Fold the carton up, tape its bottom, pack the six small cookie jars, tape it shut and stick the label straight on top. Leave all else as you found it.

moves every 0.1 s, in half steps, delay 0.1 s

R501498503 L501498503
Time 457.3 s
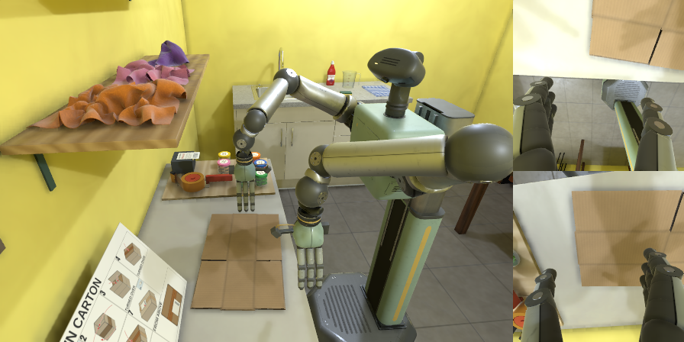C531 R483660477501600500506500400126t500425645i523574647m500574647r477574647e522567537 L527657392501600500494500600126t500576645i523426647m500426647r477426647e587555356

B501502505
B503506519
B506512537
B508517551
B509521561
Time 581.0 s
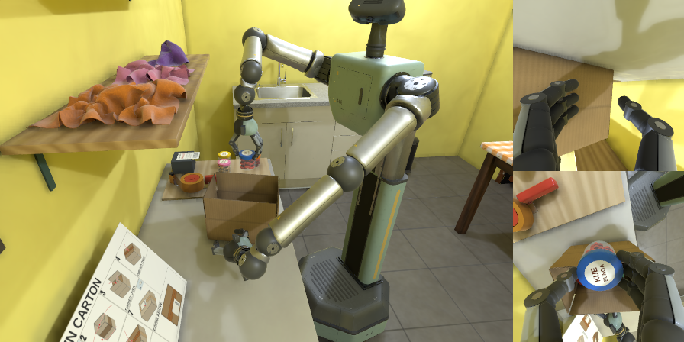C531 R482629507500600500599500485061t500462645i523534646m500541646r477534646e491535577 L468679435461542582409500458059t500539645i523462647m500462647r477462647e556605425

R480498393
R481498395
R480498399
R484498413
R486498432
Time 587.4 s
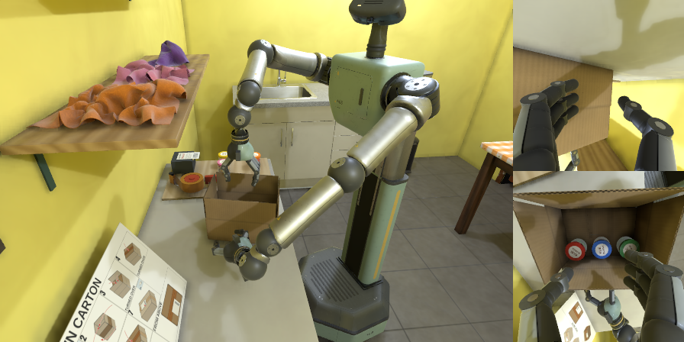C531 R479638473500600500600500491078t500452645i523546646m500548647r477547646e497542545 L468679435461541582409500458059t500539645i523462647m500462647r477462647e557605424

R487502607500480500500
R489502606501480498500
R490500604501482498500e491486585
R487500605502482501500
R485502605502480501500
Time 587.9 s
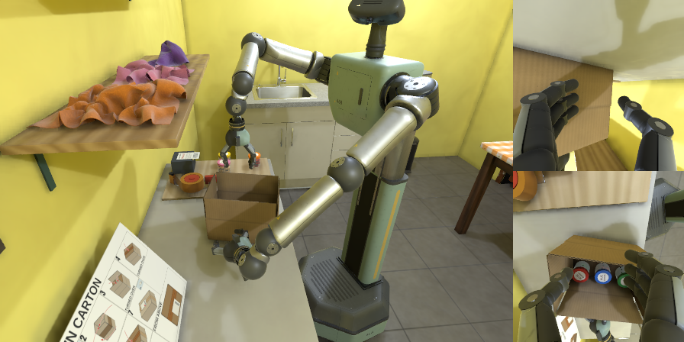C531 R474638504500600500599500511078t500452645i523547646m500547647r477547646e491538572 L468679435461542582409500458059t500539645i523462647m500462647r477462647e557605424

R483508604500480500500
R480514601500480500500
R478524602500480500500
R477530598500480500500e505530571
R476532595502480501500e507532569
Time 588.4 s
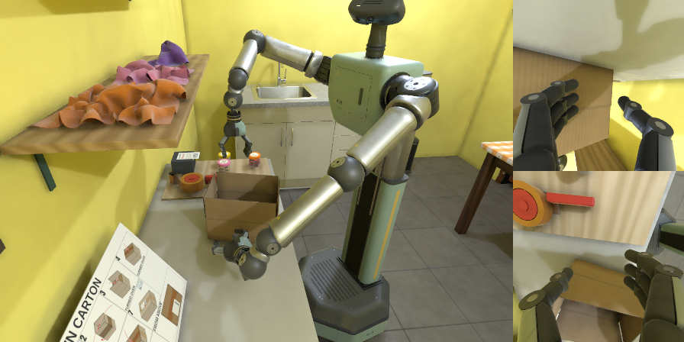C531 R469641532500600500595500531078t500452645i523547646m500547647r477547646e492538597 L468679436461542582409500458059t500539645i523462647m500462647r477462647e557605424

R476534595502480501500e510540568
R474534595500480500500e512546567
R474532595500480500500e516534560
R476532595501480503500e518534554
R474532593501480503500e520536550
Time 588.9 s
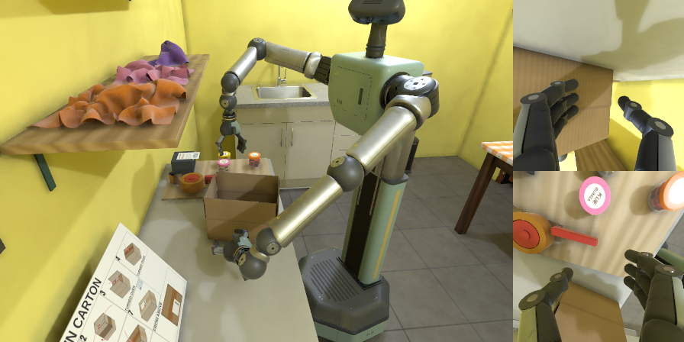C531 R461651559501600500588500548078t500452645i523547646m500547647r477547646e496548617 L468679436461542582409500458059t500539645i523462647m500462647r477462647e556605424

R472536594502480501500e518532542
R469540584500480500500e514540534
R466546554499484502500
R464550526501486503500
R477530505
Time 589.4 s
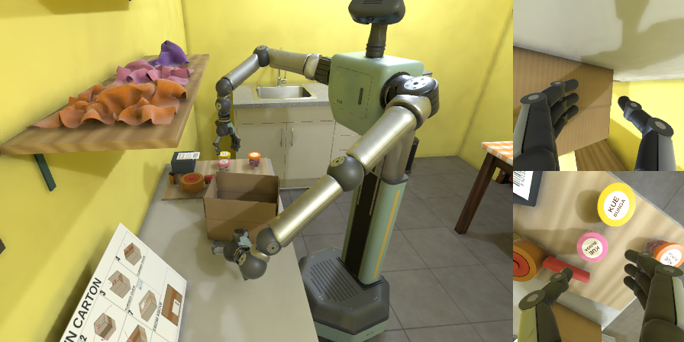C531 R453662581500600499578500563078t500452645i523547646m500547647r477547646e500558628 L468679436461542582409500458059t500539645i523462647m500462647r477462647e556605425

R494508498
hold
hold
hold
hold
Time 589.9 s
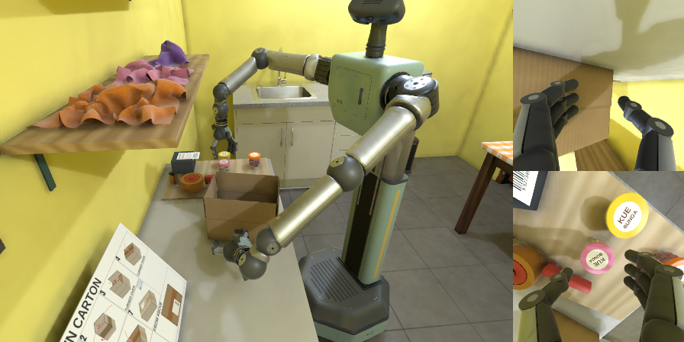C531 R449666582500600500575500566078t500452645i523547646m500547647r477547646e499560626 L468679436461542582409500458059t500539645i523462647m500462647r477462647e556605424

R503498497
R504498493
hold
R503496497
hold
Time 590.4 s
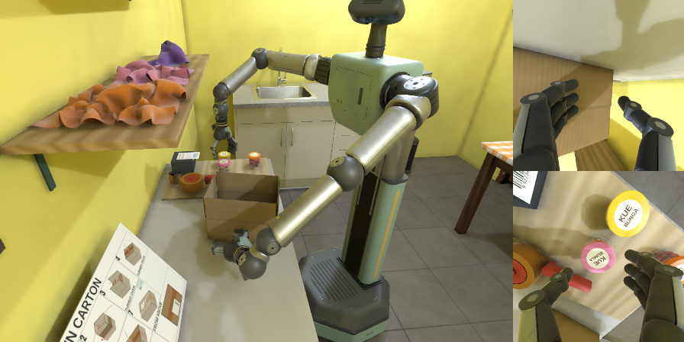C531 R449666581500600500575500566078t500452645i523547646m500547647r477547646e498560625 L468679436461542582409500458059t500539645i523462647m500462647r477462647e556605425

hold
R500528500500518500500
R499556497500534500500
R499558497500526500500
R501544498t500502500i500498500m500498500r500497500
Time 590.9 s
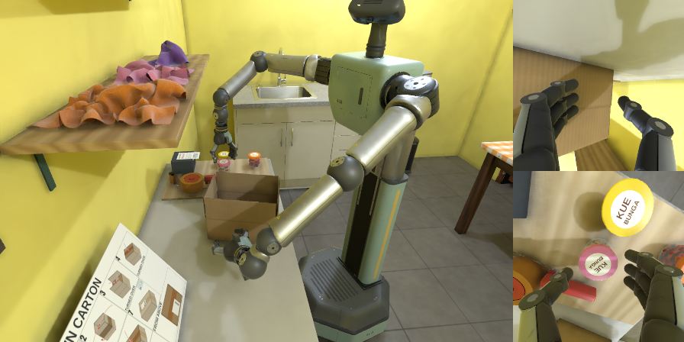C531 R449674581500600500584500554078t500452645i523547646m500547647r477547646e497563624 L468679436461542582409500458059t500539645i523462647m500462647r477462647e556605425

R502522501t500506500i500494500m500495500r500494500
R504504499t500509500i500491500m500492500r500491500
Rt500511500i500489500m500490500r500489500
Rt500510500i500495500m500490500r500495500
Rt500499500i500495500m500500499r500495500
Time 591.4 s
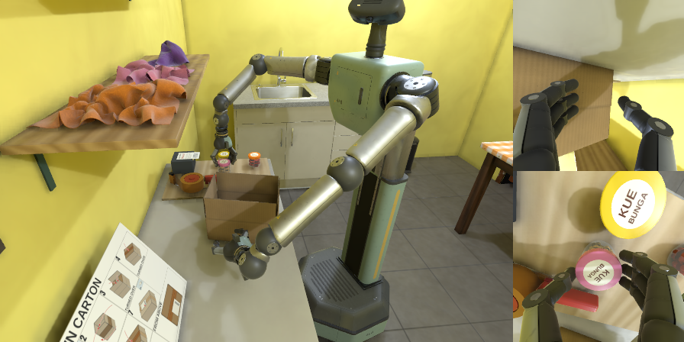C531 R449679581500600500585500552063t500459645i523537646m500540647r477537646e496566622 L468679436461542582409500458059t500539645i523462647m500462647r477462647e556605424

Rt500502500i500499500m500498500r500499500
Rt500508499i500496500m500494500r500497500
Rt500515497i500494499m500491499r500494499
Rt500516497i500493499m500490499
Rt500516497i500491498m500488498r500493499
Ri500491499m500487499
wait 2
R502452501500488500500
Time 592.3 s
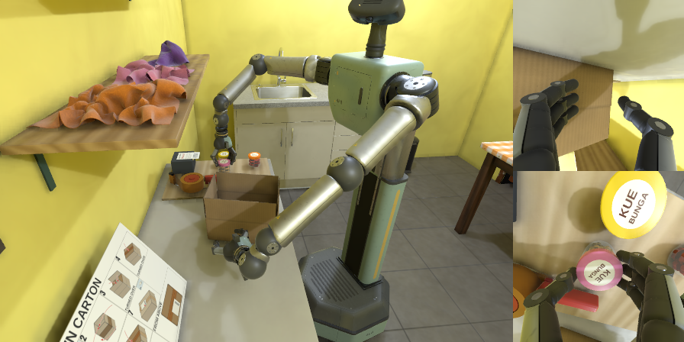C531 R449679581500600500585500552061t500461645i523534646m500540647r477533646e496566622 L468679436461542582409500458059t500539645i523462647m500462647r477462647e556605424

R504408499500472500500
R515392499500458500500
R527398494500446500500
R532418466500440500500
R532440435500440500500
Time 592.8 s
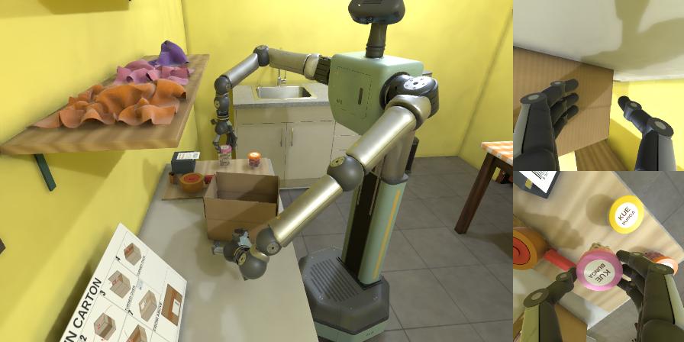C531 R452656580499600500562501579061t500461645i523534647m500540647r477533646e500557628 L468679436461542582409500458059t500539645i523462647m500462647r477462647e556605424

R522452411503440499500
R515456402503442499500
R512458399500442500500e469466425
R513458401500440500500e473466422
R512458405500440500500e477468421
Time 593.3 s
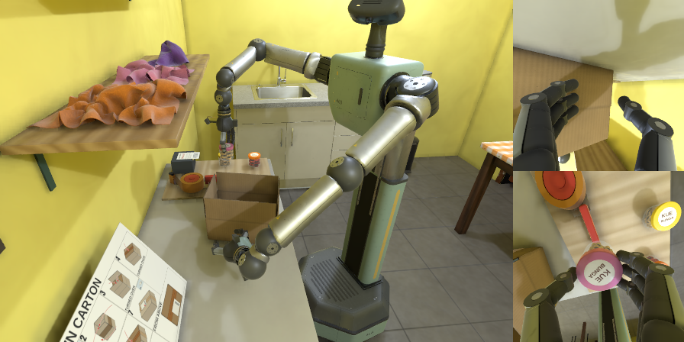C531 R457644555500600500509500600061t500461645i523534647m500540647r477533646e495548616 L468680436461542582409500458059t500539645i523462647m500462647r477462647e556605424

R512458403500440500500e481468416
R510458402500442500500
R510458402500442500500
R513462401500440500500
R515468402499442502500
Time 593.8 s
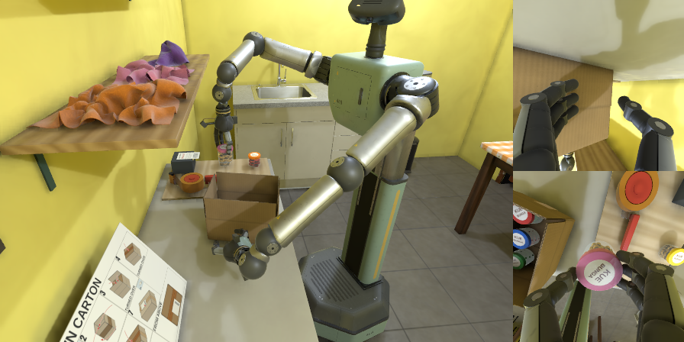C531 R459633528500600501454499589061t500461645i523534647m500540647r477533646e491540594 L468679435461542582409500458059t500539645i523462647m500462647r477462647e557605424

R520476399497442501500
R525486403500442500500
R529494404500442500500
R530498407499444502500
R529500417499450502500
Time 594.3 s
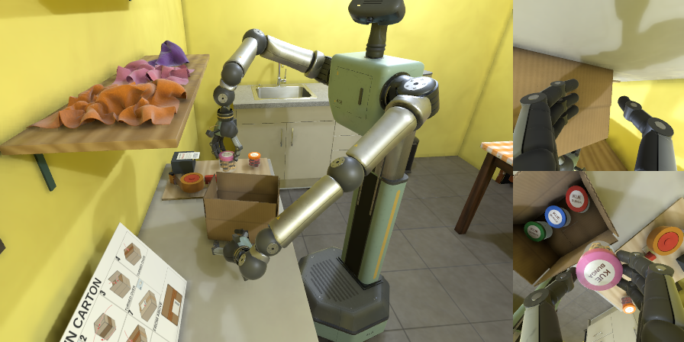C531 R465629500500600500414500551061t500461645i523534647m500540647r477533646e492535569 L468679435461542582409500458059t500539645i523462647m500462647r477462647e557605424

R523500436500460500500
R513498466498478499500
R505498491
hold
R500498506500500500500
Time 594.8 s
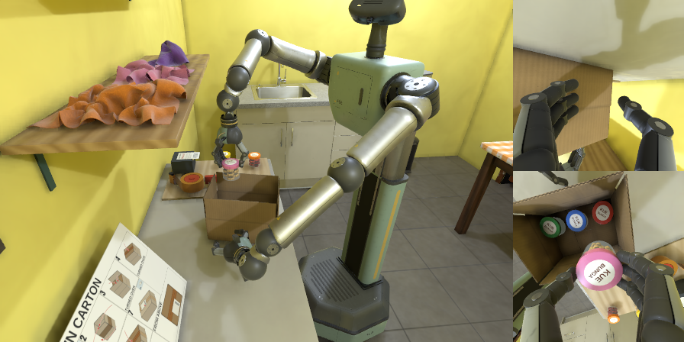C531 R469630488500600500404500529061t500461645i523534647m500540647r477533646e495535556 L468679435461542582409500458059t500539645i523462647m500462647r477462647e557605424

hold
hold
hold
hold
R503498505
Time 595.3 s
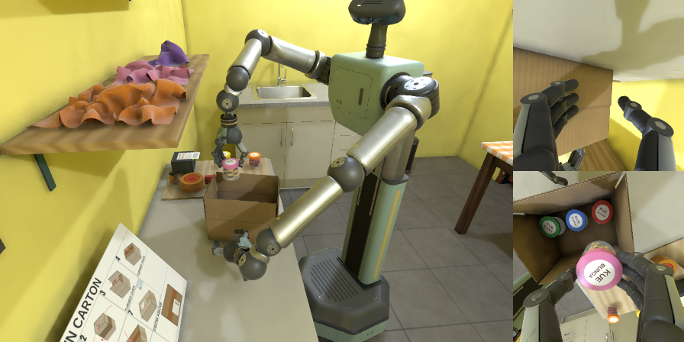C531 R469630488500600500404500529061t500461645i523534647m500540647r477533646e495535556 L468679435461542582409500458059t500539645i523462647m500462647r477462647e557605424

R502498507
hold
hold
hold
R504538501
R504578501
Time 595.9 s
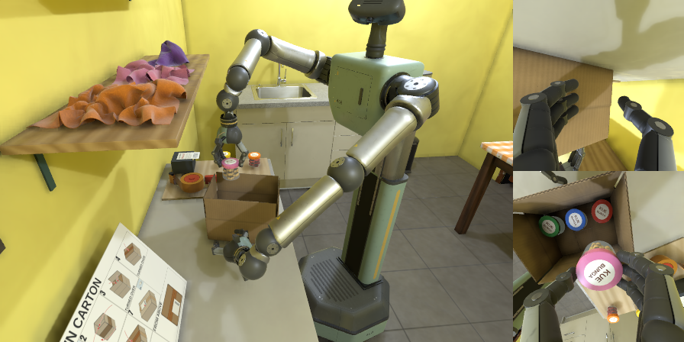C531 R469630489500600500404500529061t500461645i523534647m500540647r477533646e495535556 L468679435461542582409500458059t500539645i523462647m500462647r477462647e557605424

R501594503
R499590502
R503592503
R505592504
R503588503
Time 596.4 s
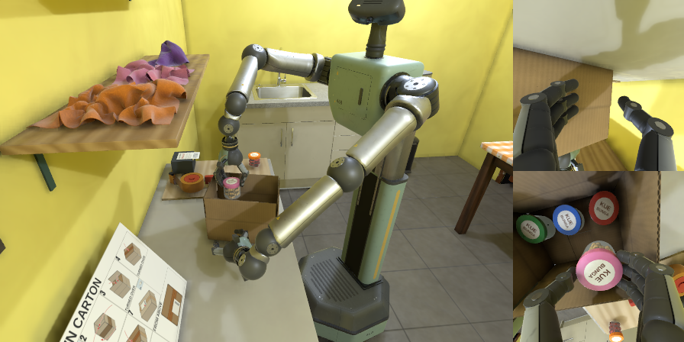C531 R469654489500600501404500529061t500461645i523534647m500540647r477533646e492549553 L468680435461542582409500458059t500539645i523462647m500462647r477462647e557605424

R501584503
R501572504
R501556503
R503542503
R501530503t500512499i500494499m500490499r500496500
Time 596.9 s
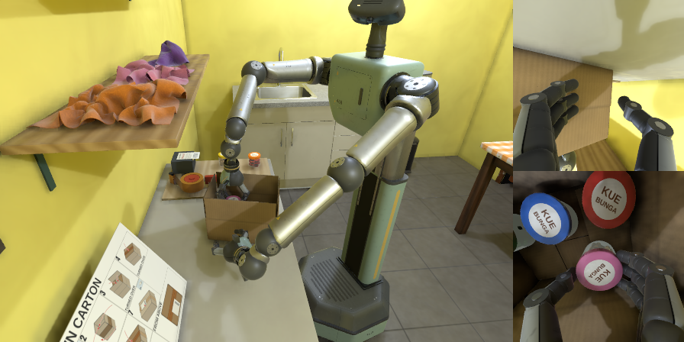C531 R469676489500600501404500529061t500461645i523534647m500540647r477533646e491563549 L468679435461542582409500458059t500539645i523462647m500462647r477462647e557605424

R501514503t500504500i500498500m500497500r500499500
Rt500499500i500501500m500501500r500501500
R503498503
Ri500501500m500501500r500501500
Rt500499500i500501500m500501500r500501500
Rt500497500i500503500m500503500r500503500
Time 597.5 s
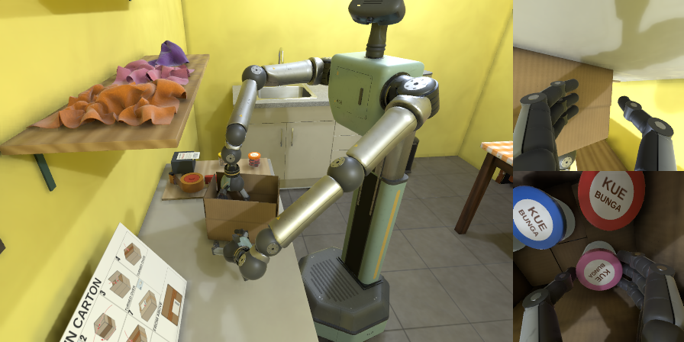C531 R469680489500600500404500529065t500459645i523536647m500542647r477534646e491566548 L468679435461542582409500458059t500539645i523462647m500462647r477462647e557605424

Rt500494500i500509500m500505500r500509500
Rt500495500i500507500
Rt500497500m500502500
Rt500499500m500499500
hold
Rm500497500
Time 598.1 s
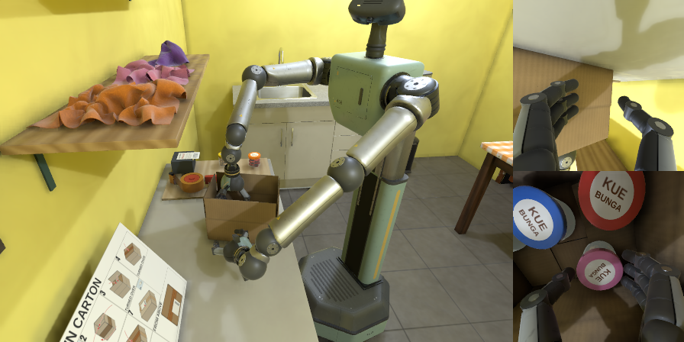C531 R469680489500600500404500529073t500455645i523543647m500545647r477543646e491566548 L468679435461542582409500458059t500539645i523462647m500462647r477462647e557605424

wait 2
R501454503
R501410503
R502392501
R503394503
R501392503
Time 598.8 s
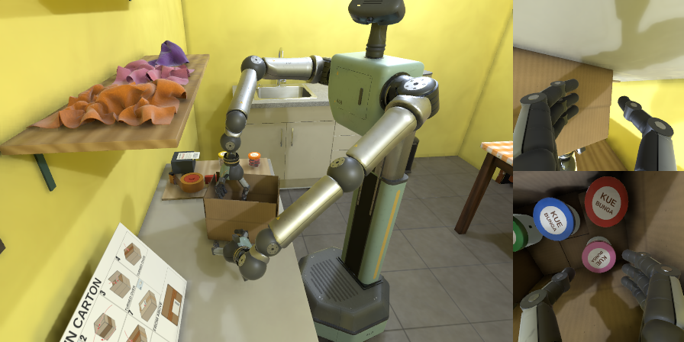C531 R469665489500600500404500529071t500455645i523543647m500544647r477543646e491555551 L468679435461542582409500458059t500539645i523462647m500462647r477462647e557605424

R502394507500502500500t500498500i500502500m500501500r500503501
R506408527500508500500t500497500i500504500m500503500r500504501
R510428554501518498500t500497500r500504500
R517460579501524498500i500502500
R519488598501526498500e491486587
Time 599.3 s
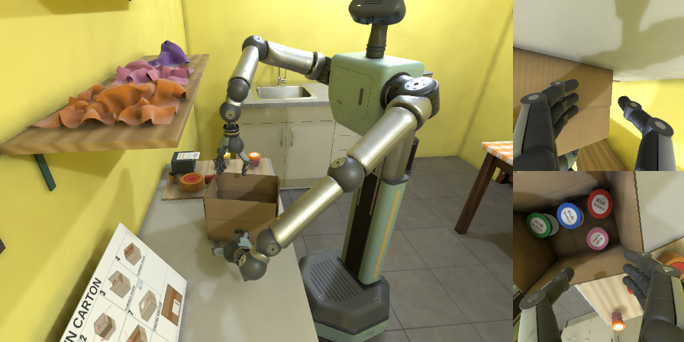C531 R470639494499600500406500535075t500453645i523546647m500546647r477546647e492539562 L468679435461541582409500458059t500539645i523462647m500462647r477462647e557605424

R520502607501526498500
R521506605501526498500
R522512602500526500500
R520518601500528500500
R518526600501528498500
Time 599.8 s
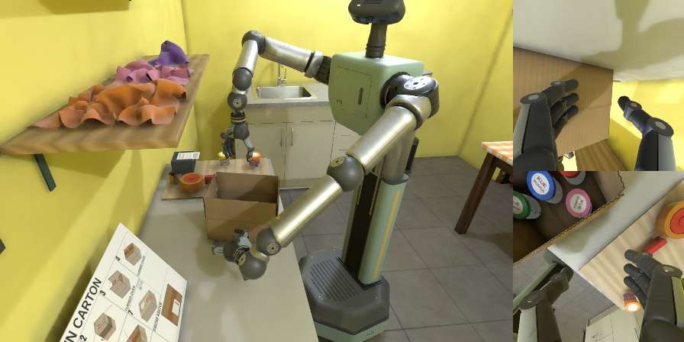C531 R474638519500600500416500555077t500452645i523547647m500546647r477547646e491538589 L468679436461542582409500458059t500539645i523462647m500462647r477462647e556605425

R515532597501526498500
R515534597500526500500
R514534599500528500500
R514534599500528500500e531526581
R511534596500526500500
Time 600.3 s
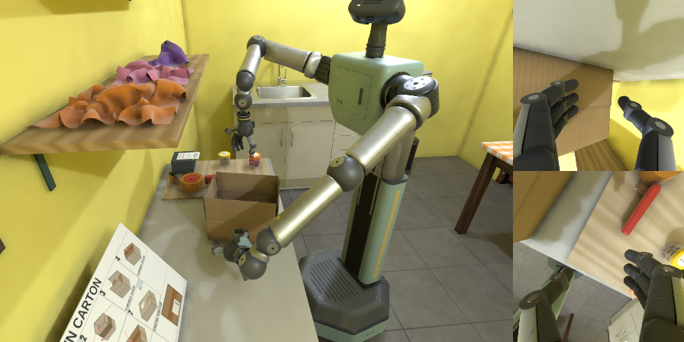C531 R478648549500600500436500577077t500452645i523547647m500546647r477547646e495546615 L468679436461542582409500458059t500539645i523462647m500462647r477462647e556605425

R509532595500526500500
R511534596502526501500e545548577
R518532594502526501500e550550573
R526532595500528500500
R529532593500528500500
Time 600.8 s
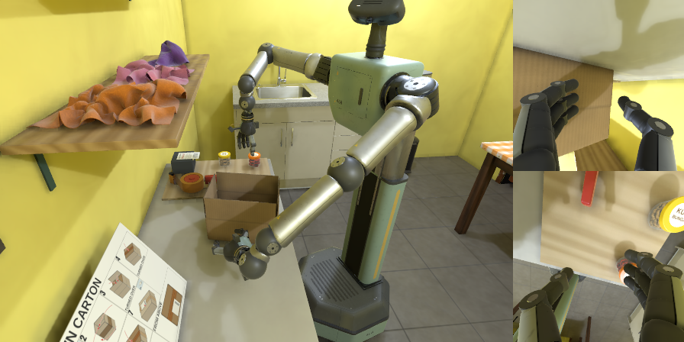C531 R481657576500600500457500590077t500452645i523547647m500546647r477547646e508557638 L468679436461542582409500458059t500539645i523462647m500462647r477462647e557605424

R529532593500526500500
R522528581502522501500
R517522566502518501500
R509512538500512500500
R505502512
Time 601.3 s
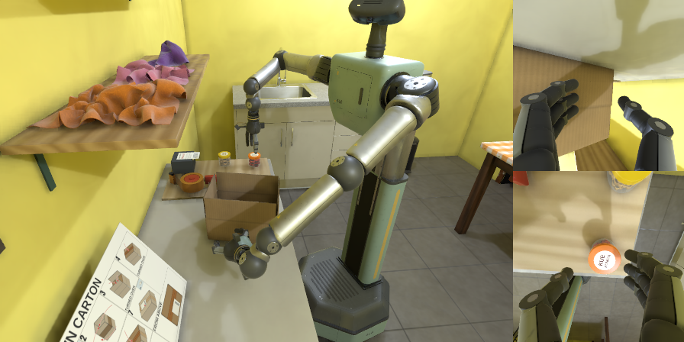C531 R488666600500600500478500598077t500452645i523547647m500546647r477547646e528567655 L468679436461542582409500458059t500539645i523462647m500462647r477462647e556605424

R503498499502500501500
hold
R503502499
R503528499
R503552497e477508486 Le499500504
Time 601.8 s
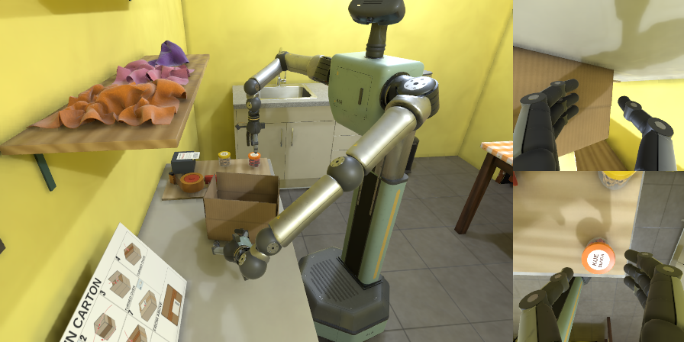C531 R488667601500600500480500598077t500452645i523547647m500546647r477547646e529568655 L468679436461542582409500458059t500539645i523462647m500462647r477462647e556605424

R505556497
R504548499
R503524499
R503504499
hold
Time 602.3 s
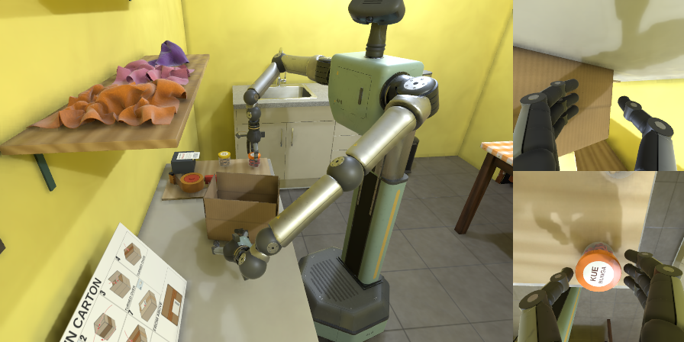C531 R488679601500600500480500598077t500452645i523547647m500546647r477547646e525570653 L468679436461542582409500458059t500539645i523462647m500462647r477462647e556605424

Rt500502500i500499500m500499500r500498500
Rt500506500i500495500m500495500r500494500
Rt500509500i500492500m500492500r500491500
Rt500511500i500489500m500490500r500489500
Rt500501500i500499500m500499500r500499500
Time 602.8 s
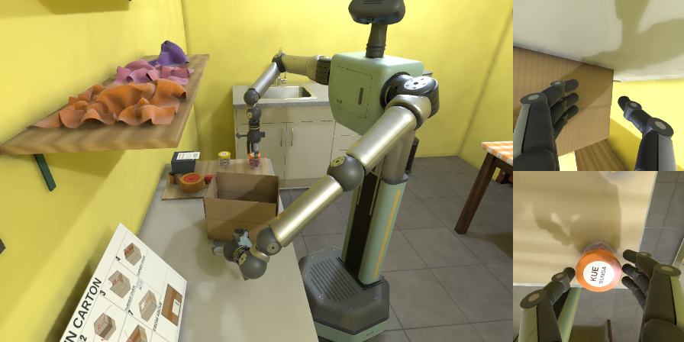C531 R488679601500600500480500598069t500456645i523543647m500543647r477543646e525570653 L468679436461542582409500458059t500539645i523462647m500462647r477462647e556605424

Rt500505500i500498500m500498500r500498500
Rt500511498i500497499m500494499r500497499
Rt500515497i500494499m500491498r500494499
Rt500513498m500491499
Rt500515497i500493499m500484498r500492499
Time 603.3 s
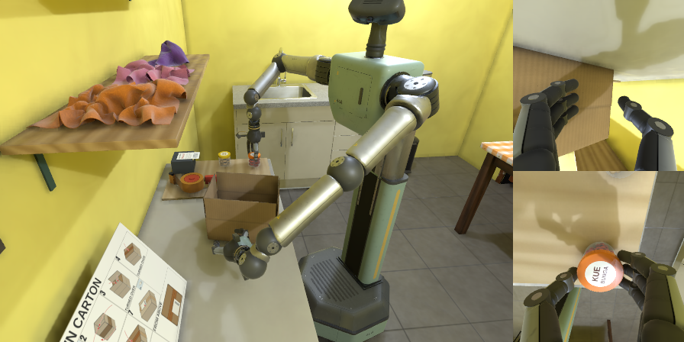C531 R488679601500600500480500598062t500462644i523536646m500542647r477536646e525570653 L468679436461542582409500458059t500539645i523462647m500462647r477462647e556605424

Rr500491500
Rt500515498
hold
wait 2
R503498497
hold
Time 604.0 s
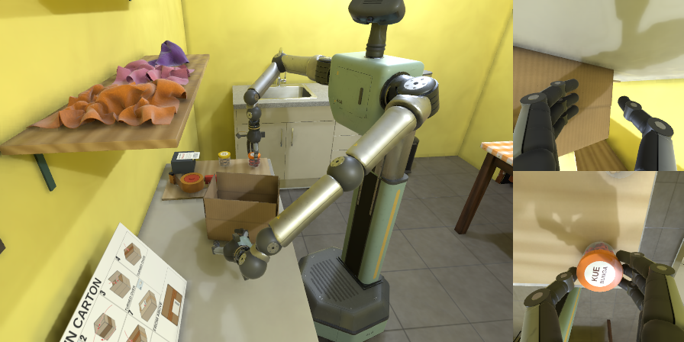C531 R488679601500600500480500598061t500462645i523534646m500541647r477534647e525570653 L468679436461542582409500458059t500539645i523462647m500462647r477462647e556605424

R503498497
hold
R503498499
hold
R503476499500498500500
R503434499500492500500
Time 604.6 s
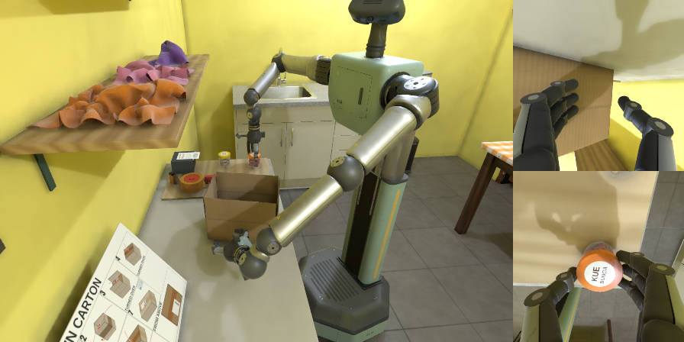C531 R488679601500600500480500598061t500462645i523534646m500541647r477534647e525570653 L468679436461542582409500458059t500539645i523462647m500462647r477462647e556605424

R493404489500486500500
R481402473500480500500
R468416450500474500500
R463442425503474499500
R469458406503474499500e416466435
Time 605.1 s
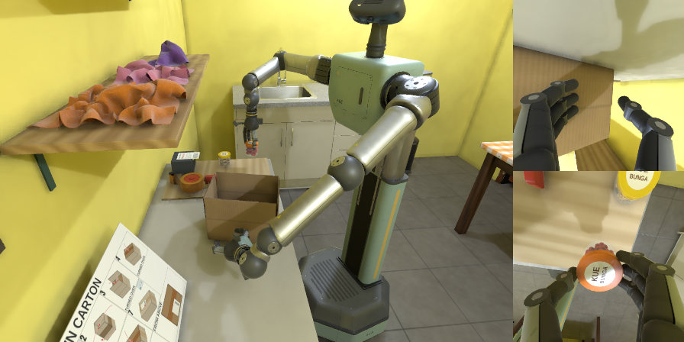C531 R484658595500600500466500594061t500462645i523534646m500541647r477534647e524566652 L468679436461542582409500458059t500539645i523462647m500462647r477462647e556605424

R481464397500474500500e421462426
R494464395500476500500e427454420
R502464396500476500500e435448416
R507464399500474500500e444446413
R512464399500474500500e452452415
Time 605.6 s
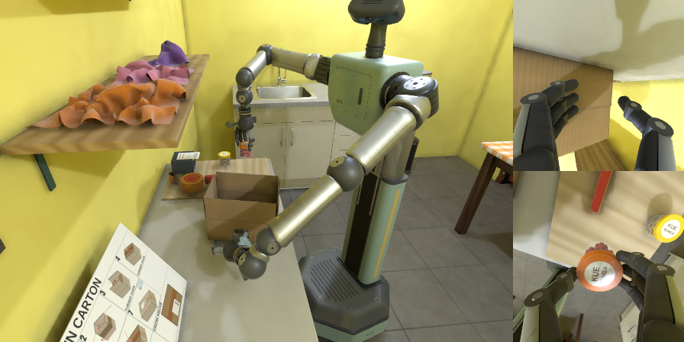C531 R479648568500600501444500583061t500462645i523534646m500541647r477534647e504555632 L468679436461542582409500458059t500539645i523462647m500462647r477462647e557605424

R515462395498474499500e458452407
R520464399498476499500e469448408
R519462401500476500500e474454405
R519460401500474500500e478466405
R515462400500474500500e484470407
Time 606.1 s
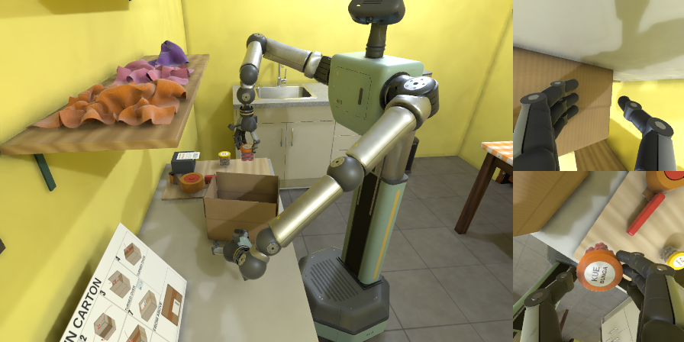C531 R482638539500600501426500567061t500462645i523534646m500541647r477534647e494541607 L468679436461542582409500458059t500539645i523462647m500462647r477462647e556605424

R508462397499476502500
R504468396499476502500
R506478395498474499500
R508488396498474499500
R510494396499476502500
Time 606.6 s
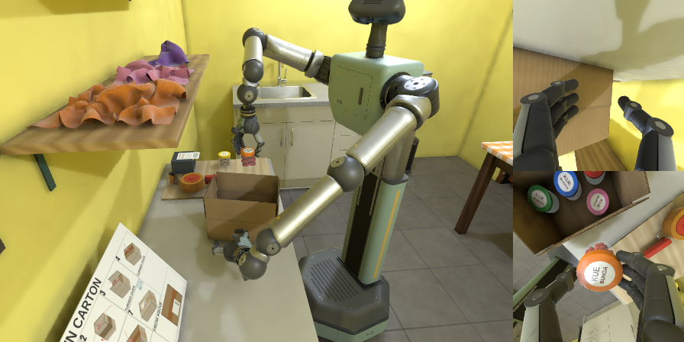C531 R484630514500600501413499550061t500462645i523534646m500541647r477534647e491535580 L468679435461542582409500458059t500539645i523462647m500462647r477462647e557605424

R513498401499478502500
R512500416500480500500
R509500444499486502500
R505498477497494501500
hold
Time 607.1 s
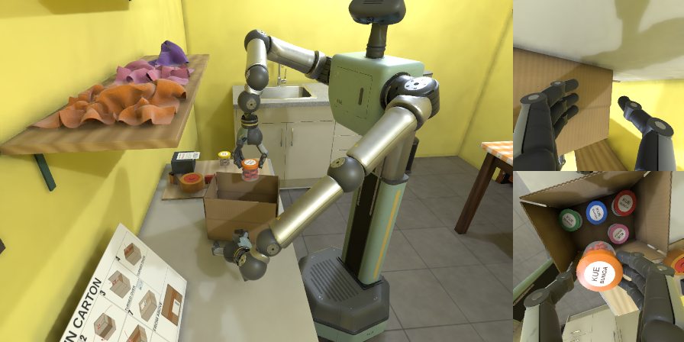C531 R487630486500600501404500530061t500462645i523534646m500541647r477534647e495535556 L468680435461541582409500458059t500539645i523462647m500462647r477462647e557605424

hold
hold
hold
hold
R501498504
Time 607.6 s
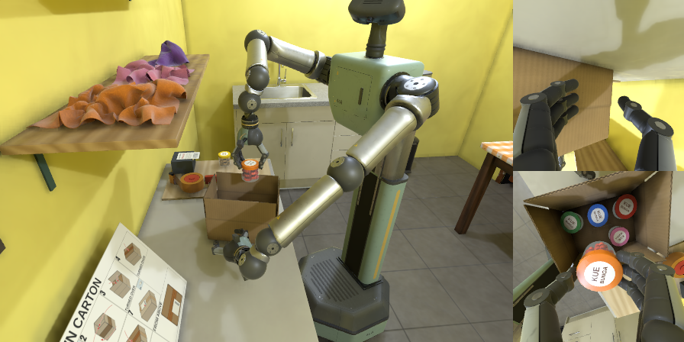C531 R487630486500600500404500529061t500462645i523534646m500541647r477534647e495535556 L468679435461542582409500458059t500539645i523462647m500462647r477462647e557605424

hold
hold
hold
hold
R504544501500498500500
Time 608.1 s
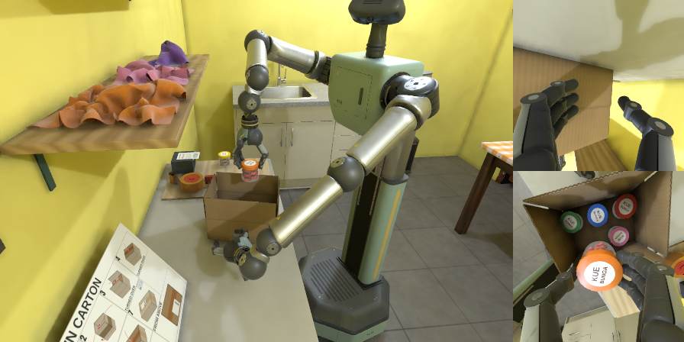C531 R487630486500600500404500529061t500462645i523534646m500541647r477534647e495535557 L468679435461542582409500458059t500539645i523462647m500462647r477462647e557605424

R504588501
R504606501
R501606503
R501604503
R503598503
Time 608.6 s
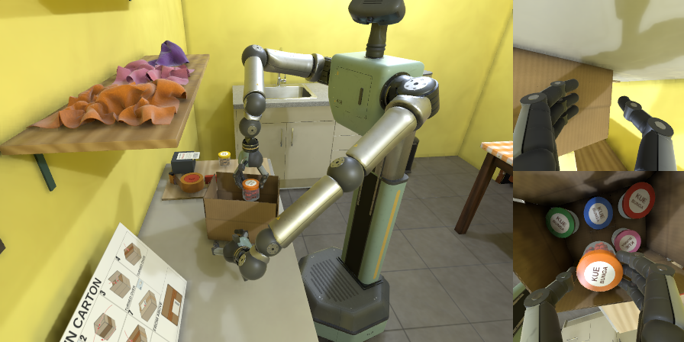C531 R487654485500600501404500528061t500462645i523534646m500541647r477534647e492548553 L468680435461542582409500458059t500539645i523462647m500462647r477462647e557605424

R503590503e501552477
R499574504e502546482
R486540504
R470510507
R463498509
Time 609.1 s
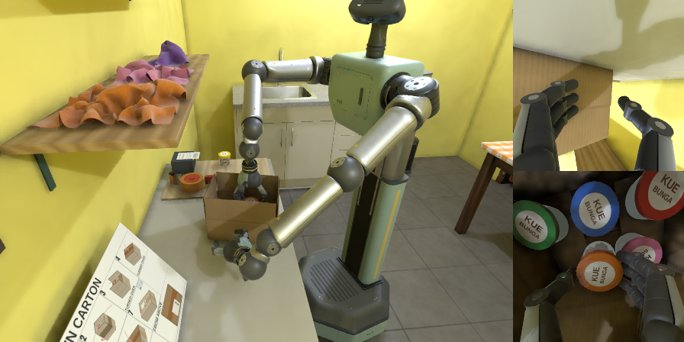C531 R485673486500600500404500528061t500462645i523534646m500541647r477534647e491561548 L468679435461542582409500458059t500539645i523462647m500462647r477462647e557605424

R463496509
R464496507
R473498506499500502500
R510500501i500496500r500493498
R552502496
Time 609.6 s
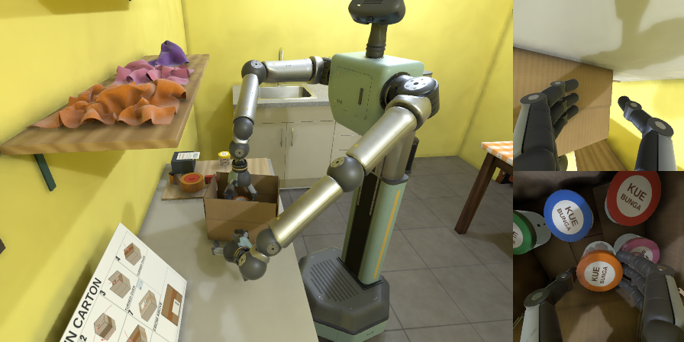C531 R477674487500600500404500528061t500462645i523534646m500541647r477534647e491561549 L468679435461542582409500458059t500539645i523462647m500462647r477462647e557605424

R574504492
R575504490
R563508493
R554514496501500498500
R532522498
